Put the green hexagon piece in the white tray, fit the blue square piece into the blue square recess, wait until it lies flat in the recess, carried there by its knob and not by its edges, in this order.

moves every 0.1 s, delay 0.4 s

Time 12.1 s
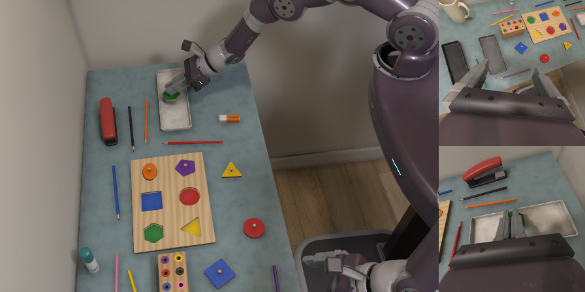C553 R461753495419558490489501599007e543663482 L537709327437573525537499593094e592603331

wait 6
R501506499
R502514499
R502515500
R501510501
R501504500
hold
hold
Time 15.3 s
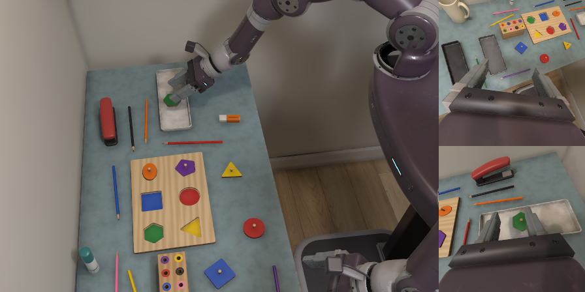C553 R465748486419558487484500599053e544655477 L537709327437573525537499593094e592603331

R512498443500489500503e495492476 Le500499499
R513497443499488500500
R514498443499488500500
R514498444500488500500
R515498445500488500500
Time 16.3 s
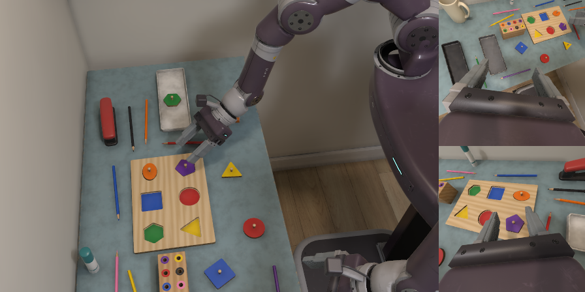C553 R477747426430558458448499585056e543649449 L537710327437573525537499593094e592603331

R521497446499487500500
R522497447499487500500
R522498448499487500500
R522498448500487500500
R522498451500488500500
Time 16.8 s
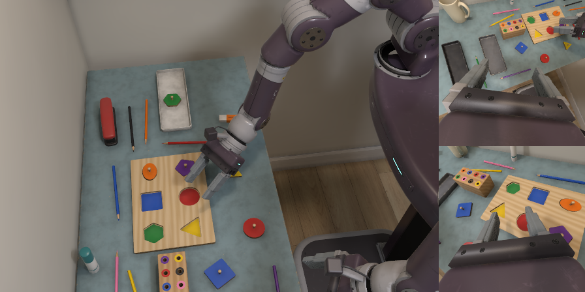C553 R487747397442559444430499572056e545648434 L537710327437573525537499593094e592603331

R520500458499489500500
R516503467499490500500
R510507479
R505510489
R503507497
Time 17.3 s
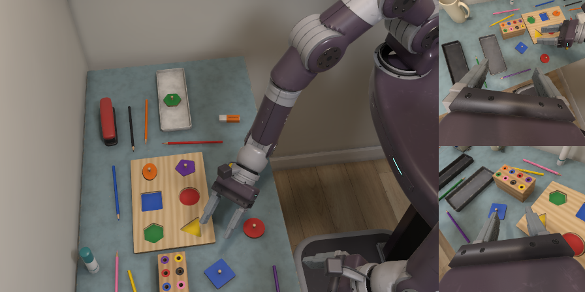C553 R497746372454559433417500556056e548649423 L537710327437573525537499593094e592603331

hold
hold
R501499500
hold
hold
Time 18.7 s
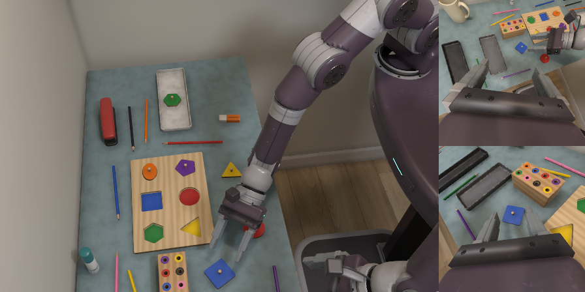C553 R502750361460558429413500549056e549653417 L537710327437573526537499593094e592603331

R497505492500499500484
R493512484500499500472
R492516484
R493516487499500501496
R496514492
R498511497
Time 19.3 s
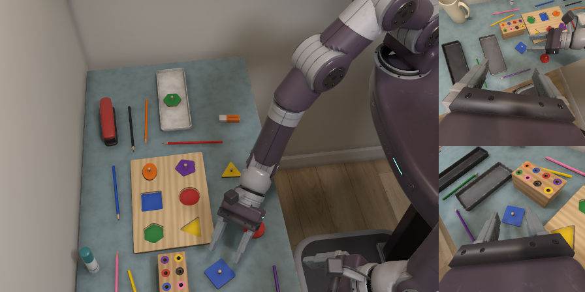C553 R501752359461558429412500548038e549655417 L537709327437573525537499593094e592603331

R500505500
hold
hold
R501500501500500500477
hold
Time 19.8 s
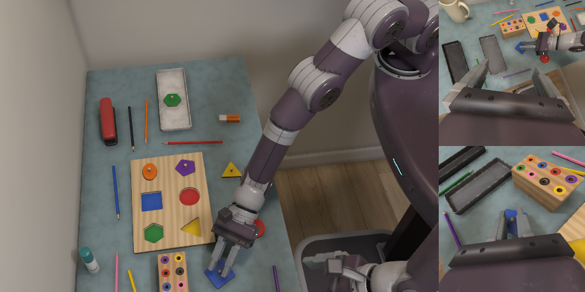C553 R498760354461558428412500548024e548665413 L537710327437573526537499593094e592603331

R500499501
hold
hold
hold
R501490501
R501480501
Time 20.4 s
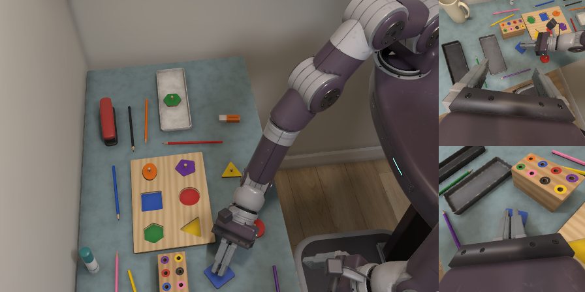C553 R498760354461558428412500548007e548666413 L537710327437573526537499593094e592603331

R499469502
R497462506
R490462515500502500500
R484467524500504500500
R477478533500508500500
R473488540500512500500
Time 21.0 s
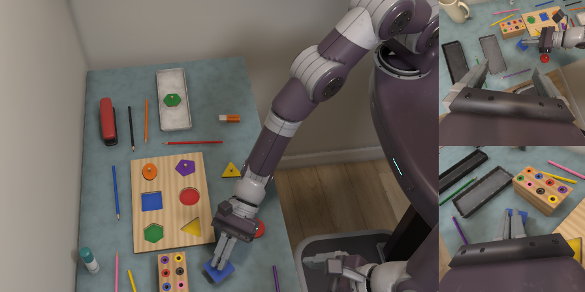C553 R497748355461558428412500548007e548654414 L537710327437573526537499593094e592603331

R472495543500514500500
R470497544500513500500
R470499545500512500500
R470499546500512500500
R471500546500513500500
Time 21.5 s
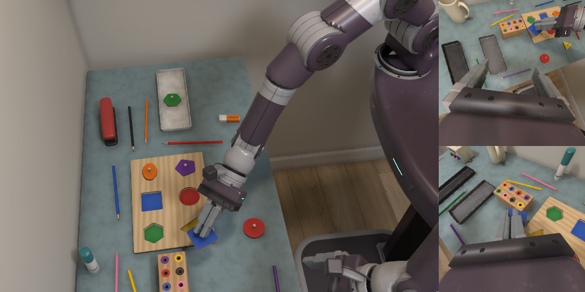C553 R487739371451558435420500560007e546645422 L537710327437573526537499593094e592603331

R472500545501513500500
R474503541501513501500
R477507536500513501500
R482515529500509500500
R486521523
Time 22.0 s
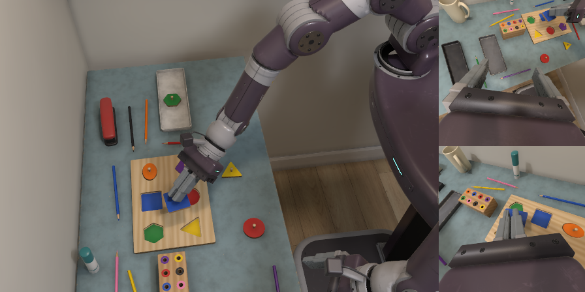C553 R471739394438558447435501576007e542646433 L537710327437573526537499593094e592603331

R492523514
R497522507
R500517503
R501512500
R501506500
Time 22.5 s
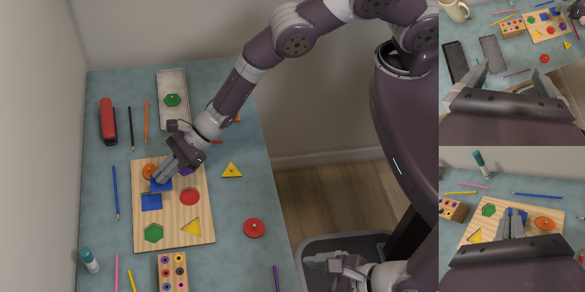C553 R460746410432558456446501584007e538654440 L537709327437573526537499593094e592603331

hold
hold
hold
hold
R501499500
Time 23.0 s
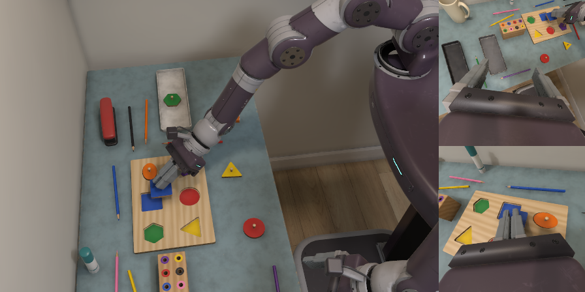C553 R459754411431558457447500585007e537662441 L537710327437573526537499593094e592603331

R501499499
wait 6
R494500493
R488501487500501501500
R486502486
R489503488
R493505492
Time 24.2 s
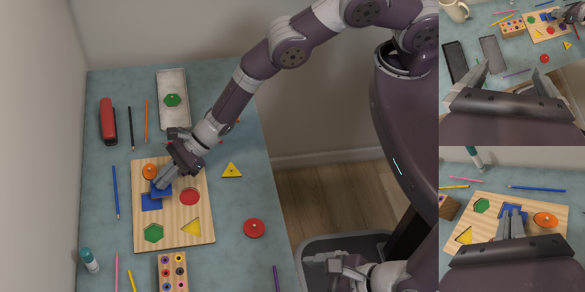C553 R459754411431558457447500585007e537662441 L537710327437573526537499593094e592603331

R498506497
R500506500
R501505500
R501504500
R501504501
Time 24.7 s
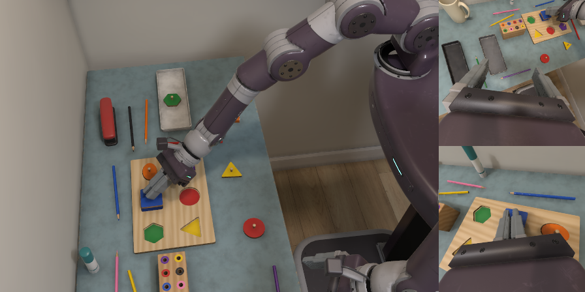C553 R453756404431558457447500585007e536668437 L537710327437573526537499593094e592603331

R501502501
hold
hold
hold
hold
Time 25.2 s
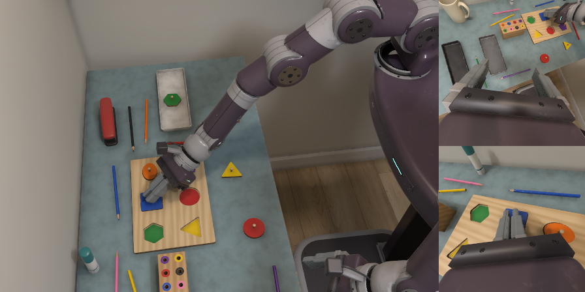C553 R453759404430558457447500585007e536672437 L537710327437573526537499593094e592603331

hold
R501500500500500499528
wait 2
R501499501
R503493502500500501508
R506483504
R511473506500500500512
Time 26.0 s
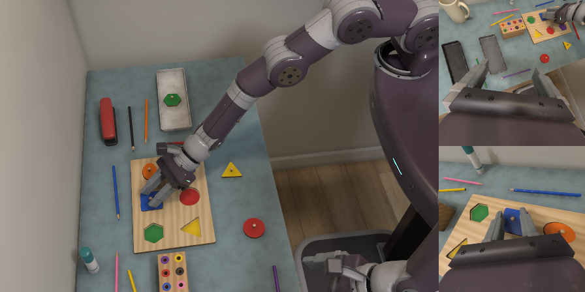C553 R453760404431558457447500585035e536672437 L537710327437573526537499593094e592603331

R516466509
R521463513500500500520
R527465516
R529470518500500499512
R528475517
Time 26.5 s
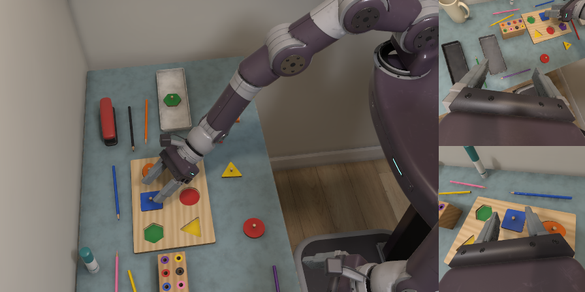C553 R457750406430558457448500585054e537660438 L537710327437573526537499593094e592603331

R524480514500499500507
R519485511
R513490508
hold
hold
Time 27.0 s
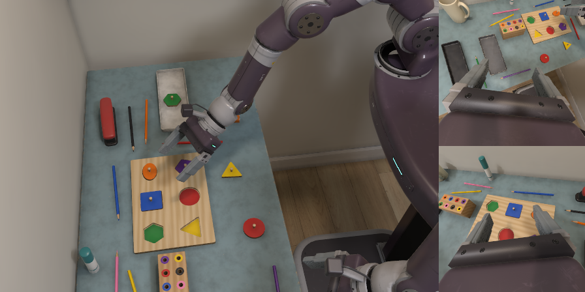C553 R470735414430558458448500585094e543643442 L537709327437573526537499593094e592603331

hold
hold
hold
hold
hold
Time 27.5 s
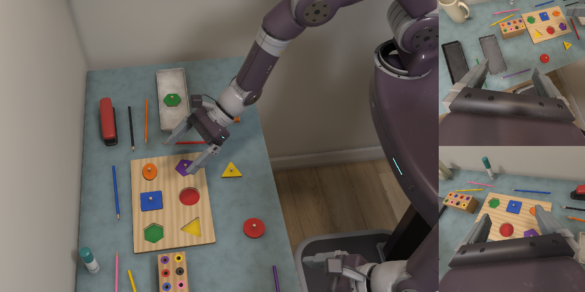C553 R474732417431558457447499585094e546637444 L537710327437573526537499593094e592603331

hold
hold
hold
hold
hold
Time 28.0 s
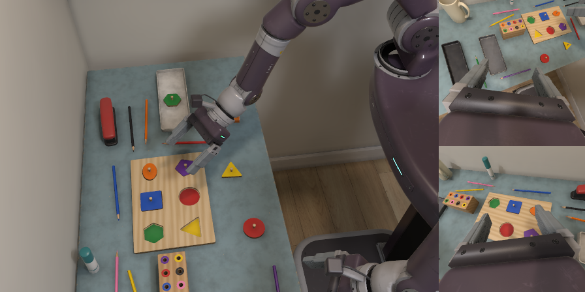C553 R474732417431558457447499585094e546637444 L537709327437573526537499593094e592603331

hold
hold
hold
hold
hold
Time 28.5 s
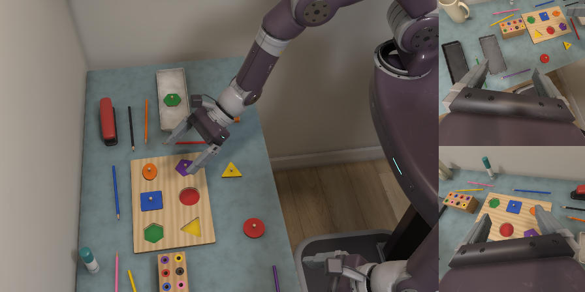C553 R474732417431558457447499585094e546637444 L537710327437573526537499593094e592603331

done
